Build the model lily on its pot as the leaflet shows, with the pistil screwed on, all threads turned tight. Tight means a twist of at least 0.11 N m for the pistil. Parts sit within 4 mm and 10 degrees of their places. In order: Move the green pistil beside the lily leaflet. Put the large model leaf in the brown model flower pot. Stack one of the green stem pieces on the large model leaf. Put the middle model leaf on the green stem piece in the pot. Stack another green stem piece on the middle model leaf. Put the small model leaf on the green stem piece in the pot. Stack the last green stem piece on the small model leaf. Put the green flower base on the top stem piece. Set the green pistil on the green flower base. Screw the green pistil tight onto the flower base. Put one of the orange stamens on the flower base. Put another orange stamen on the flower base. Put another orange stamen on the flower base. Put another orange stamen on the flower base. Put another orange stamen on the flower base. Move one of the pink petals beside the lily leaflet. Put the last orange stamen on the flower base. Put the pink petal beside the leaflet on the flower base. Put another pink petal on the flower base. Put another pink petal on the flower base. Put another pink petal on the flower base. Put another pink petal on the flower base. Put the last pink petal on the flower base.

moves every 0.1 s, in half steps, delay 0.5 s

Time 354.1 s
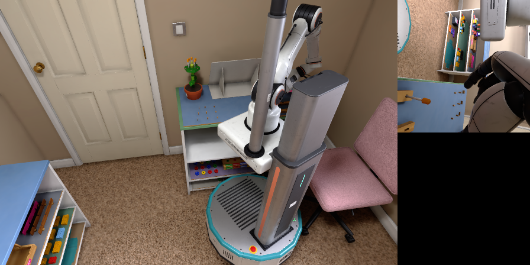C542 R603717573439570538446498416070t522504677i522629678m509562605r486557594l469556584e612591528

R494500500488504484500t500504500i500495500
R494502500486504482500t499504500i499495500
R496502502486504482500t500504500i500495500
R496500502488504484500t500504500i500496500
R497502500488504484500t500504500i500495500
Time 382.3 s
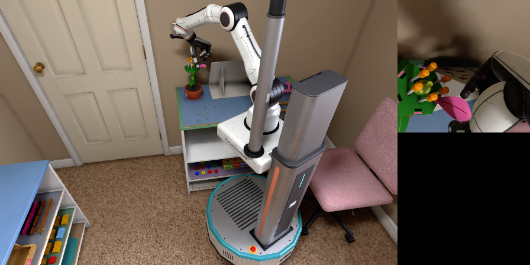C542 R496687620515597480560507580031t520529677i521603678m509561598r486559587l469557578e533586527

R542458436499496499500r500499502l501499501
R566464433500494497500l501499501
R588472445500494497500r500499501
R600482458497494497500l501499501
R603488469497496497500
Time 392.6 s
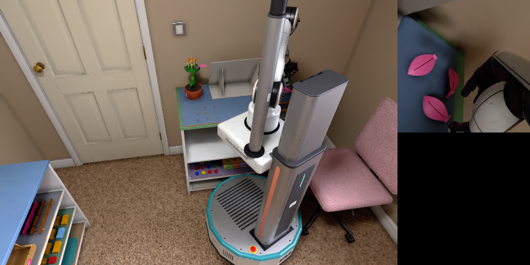C542 R649734637536592486531502595034t521528677i522605678m508562606r486557594l470556585e595596545

R523442442523514537500
R527462419525518547500
R531480409524520554500
R528494409522522553500
R520508418522520544500
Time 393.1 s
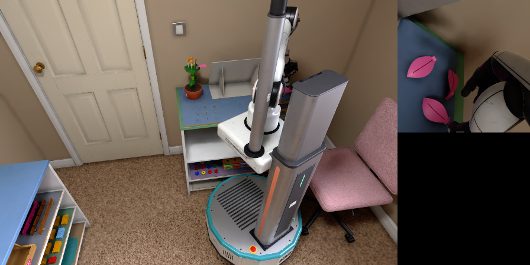C542 R650730635530595490533500595034t521528677i522605678m508562606r486557594l470556585e596591539

R515510433523518534500
R513512441524518524500
R511512446525518514500
R509514446524518506500
R507516447521520500500
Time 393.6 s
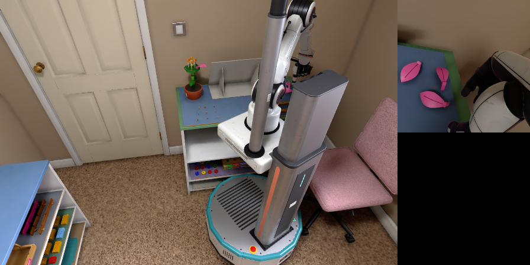C542 R655723616488599509550498587034t521528677i522605678m508562606r486557594l470556585e606584523

R507522447517522496500
R504526447515526492500
R503532449511528491500
R502536453507528490500
R501536466501524490500
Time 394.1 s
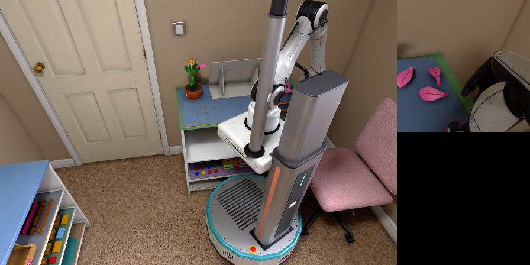C542 R657725604476591533563489577034t521528677i522605678m508562606r486557594l470556585e612584518

R499534480500518492500
R498522493
R497510497497502497500
R499500499
hold
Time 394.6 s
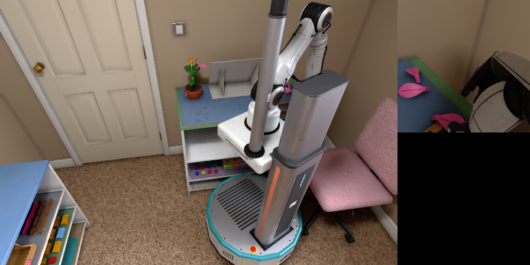C542 R661733590495587548579474556034t521528677i522605678m508562606r486557594l470556585e617588519

R499498499500500500500
hold
R499504504
R502516515
R505528524
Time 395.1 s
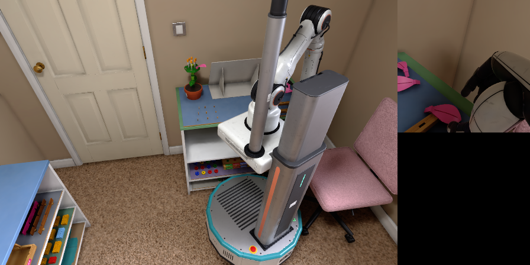C542 R661737588500588548581472551034t521528677i522605678m508562606r486557594l470556585e618590521

R508532524501500499500
R507532519
R502530510
R499528501
R497520497
R499512499
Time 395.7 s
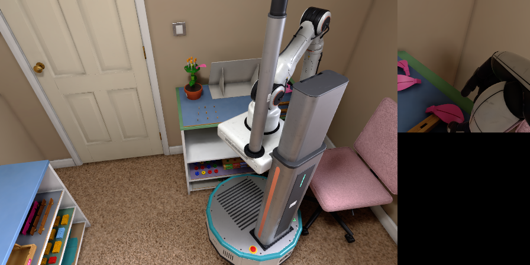C542 R662740591500588547581472552034t521528677i522605678m508562606r486557594l470556585e620594524

R499510499t500504500i500495500
Ri500494500
Ri499494500
Rt498503500i499494499
Rt498503500i500494499
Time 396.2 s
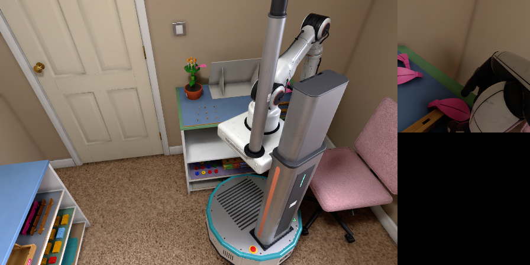C542 R663748594500588548581472551033t522529676i522605678m508562606r486557594l470556585e624601529

Rt498504500i500494500
hold
Rt498504500i500496500
Rt498500500i500494500
Rt498502500i500496499r500500499
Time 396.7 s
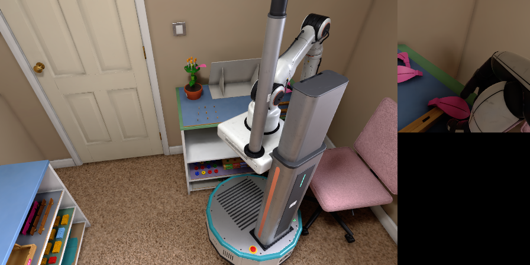C542 R662748593500588547581473552027t523531676i521598678m508562605r486557594l470556585e624601528

R500502503t498503500m500500497r500501497l500500497
R499490501t498506500i500496499m501500496r500500496l500500496
R499476501m500500495r500500496
R499462501t500506499m500500496r500501497l500501497
R499462499t500503499i500497499m500500497r500501497
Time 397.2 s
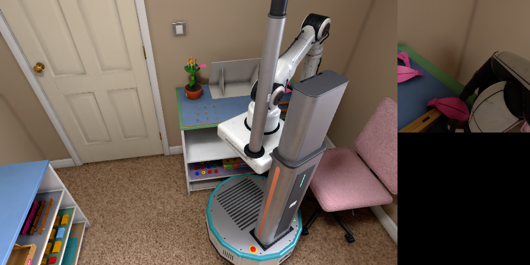C542 R663748593500588547581472552024t523531677i522592679m508562605r486557594l470556585e624601528

R499478499t500501500i500501500m500500505r500500505l501499504
Rt499503501i500498501
Rt500504500i500499501
Rt500505500i500496500m500500502
Rt500506500i500495500
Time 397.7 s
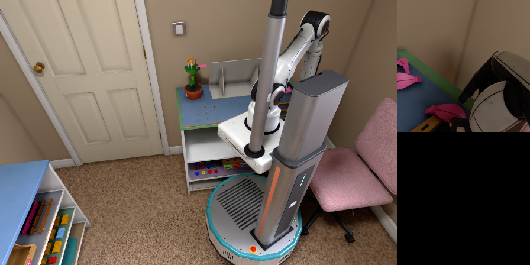C542 R663742594501588548581471551015t522538676i522587677m509562599r486558588l469557579e620596526

Ri500495500
Rt500505500i501495500
Rt500505500i501495500
R495494493t500496500i499509500
R492484482t499489500i498517500
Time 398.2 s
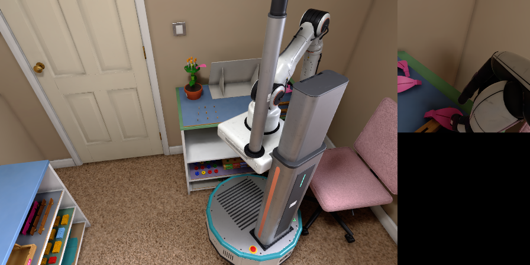C542 R663741594501588548581471551008t522543677i522584678m509562605r486557594l470555584e620595526

R490478475t499484500i498520500
R489480474499500501500t500485500i499517500
R491486481t501501500i500499500
Rt501500500i500499500
R499498499t500496500i500504500
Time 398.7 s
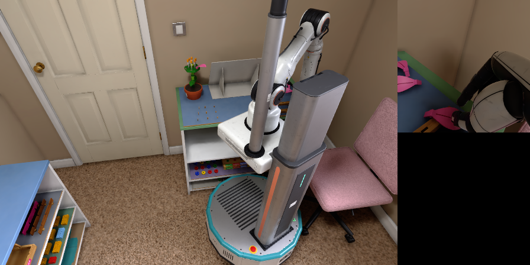C542 R662740593501588548581471551006t522546677i523584678m509562606r486557594l470555584e620595525

hold
hold
hold
hold
hold
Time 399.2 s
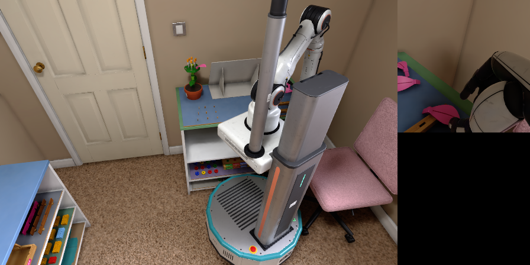C542 R661737588500588548581472551024t522535677i522598678m509562606r486557594l470555584e618590521

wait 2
R485486481497484492500t500502500i500497500
R473474465493466481500t500504500i500496500
R468470458493456475500t500505499i500495499m500500499r500500499l500500499
R467474459492450474500t500502500i499498500m499500500r499500500l500500501
R470474462494448471500
R471474466497446470500m500500501l500500501
R473480470496446472500i500499500
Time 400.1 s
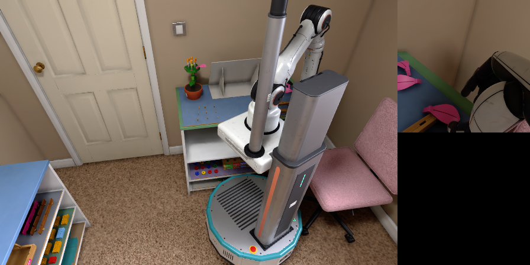C542 R659735585500589546575469559032t521529677i522604678m509562606r486557594l470555584e618588517

R475482474497446470500
R476482481499448472500
R480484487500446470500
R486490498500446470500
R493496507500448470500
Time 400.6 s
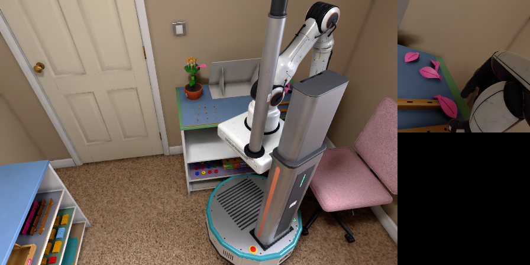C542 R651728576505590542530458586028t521532677i521602679m509561605r485557594l470555585e619583505

R498502514500446470500
R502506515501446472500
R505508518501448472500
R507508519501448472500
R508508521500448470500
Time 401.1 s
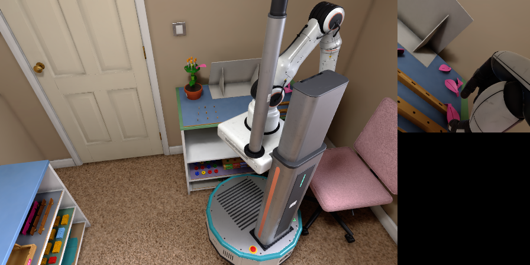C542 R647724572510589545479457588028t521532677i521601679m509561606r485557594l470555585e620583501

R509508519500448470500
R511508521501448472500
R511508521500448473500
R512508522499448472500
R512510522500446470500
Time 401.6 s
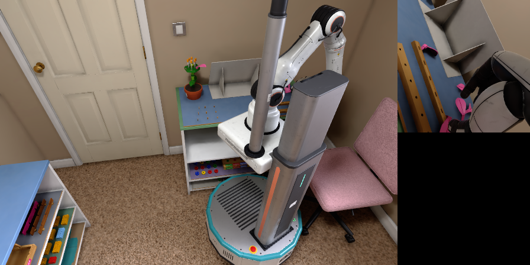C542 R647726577510585552429470563028t521532677i521601679m509561606r485557594l470555585e624587506

R512510522499446472500
R513512525497448473500
R516512528497448473500
R516512528497448473500
R517512529497448473500
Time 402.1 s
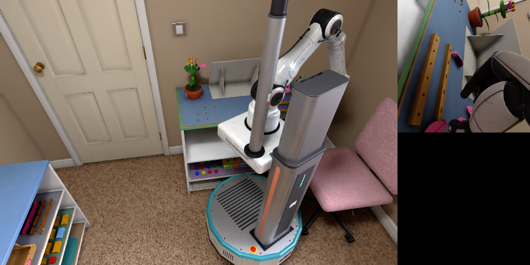C542 R651729584504581558401496513028t521532677i521601679m509561606r485557594l470555585e626594515

R519512530497450473500
R517512529496456478500
R513510525495466482500
R506506514497484489500
hold
